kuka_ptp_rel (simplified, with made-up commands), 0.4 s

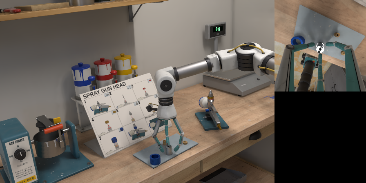R joints 104 21 -108 75 -77 79 -26, 600 -18 918, 0 0 -100, -22 -98 0, 48, tips 0 -30 199, 26 15 199, -26 15 200. Torso joints 327. Base. Camera -165 798 1569, 71 -62 -33, -68 -73 -8

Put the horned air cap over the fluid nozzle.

GRIP(36.9)
SET_thumb({thumb_x 0.0, thumb_y 4.9, thumb_z -0.2})
SET_index({index_x -3.9, index_y -2.6, index_z -0.2})
SET_middle({middle_x 4.6, middle_y -3.3, middle_z -0.1})
